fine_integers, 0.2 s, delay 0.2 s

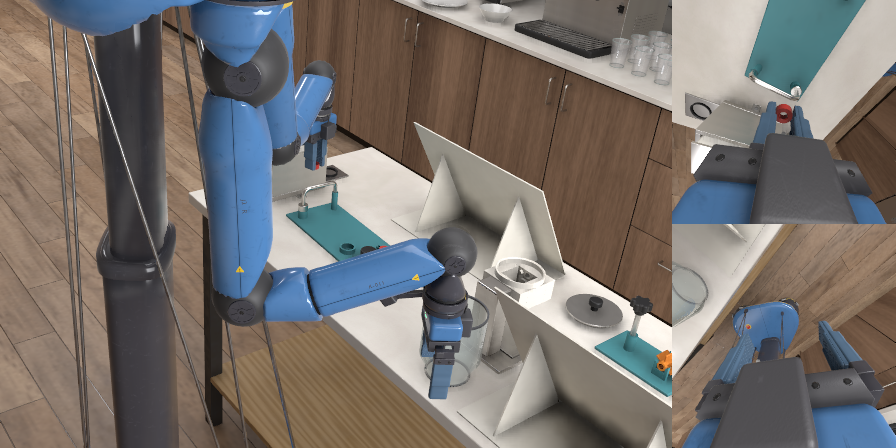R 390 -214 193, 0 0 -100, 0 -100 0, 94. L 199 622 155, 0 0 -100, -66 -76 0, 23. Base. Camera 151 -1296 1067, 5 87 -49, 100 -2 6
38968,-21447,19276,-31394,-44,-45,9400,19888,62173,15505,29428,-10994,30,2348,0,0,0

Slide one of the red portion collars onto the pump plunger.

38973,-21405,19287,-31402,-44,-44,9400,15444,69459,20784,28842,-12449,93,25,9,-1,-2
